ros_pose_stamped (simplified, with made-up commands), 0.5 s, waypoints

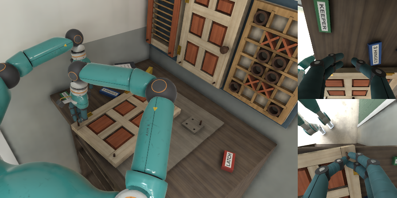R 432 111 75, -2 13 -99, 54 83 10, 0, tips 0 -6 145, 12 10 147, -12 3 144. L 621 169 83, -12 -18 -98, 85 -52 -1, 18, tips 0 18 146, 12 -17 147, -12 -17 147. Base. Camera -128 -286 742, 75 16 -65, 25 -97 6
right_pose: {position: {x: 0.4317, y: 0.1109, z: 0.0754}, orientation: {x: -0.282, y: -0.957, z: -0.060, w: 0.028}}
right_gripper: {position: 0.0000}
right_thumb: {thumb_x: 0.0000, thumb_y: -0.0062, thumb_z: 0.1450}
right_index: {index_x: 0.0115, index_y: 0.0096, index_z: 0.1470}
right_middle: {middle_x: -0.0115, middle_y: 0.0032, middle_z: 0.1444}
left_pose: {position: {x: 0.6212, y: 0.1690, z: 0.0835}, orientation: {x: 0.868, y: 0.486, z: -0.094, w: 0.050}}
left_gripper: {position: 0.0179}
left_thumb: {thumb_x: 0.0000, thumb_y: 0.0180, thumb_z: 0.1456}
left_index: {index_x: 0.0115, index_y: -0.0167, index_z: 0.1465}
left_middle: {middle_x: -0.0115, middle_y: -0.0173, middle_z: 0.1467}
base: {forward: 0.0000, left: 0.0000, turn_left: 0.000}

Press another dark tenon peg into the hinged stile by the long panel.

right_pose: {position: {x: 0.4319, y: 0.1108, z: 0.0653}, orientation: {x: -0.282, y: -0.957, z: -0.060, w: 0.028}}
right_thumb: {thumb_x: 0.0000, thumb_y: 0.0012, thumb_z: 0.1417}
right_index: {index_x: 0.0115, index_y: -0.0028, index_z: 0.1419}
right_middle: {middle_x: -0.0115, middle_y: 0.0010, middle_z: 0.1429}
left_pose: {position: {x: 0.6212, y: 0.1688, z: 0.0835}, orientation: {x: 0.868, y: 0.486, z: -0.094, w: 0.050}}
left_gripper: {position: 0.0181}
left_thumb: {thumb_x: 0.0000, thumb_y: 0.0179, thumb_z: 0.1451}
left_middle: {middle_x: -0.0115, middle_y: -0.0166, middle_z: 0.1470}
base: {forward: 0.0002, left: 0.0000, turn_left: 0.000}
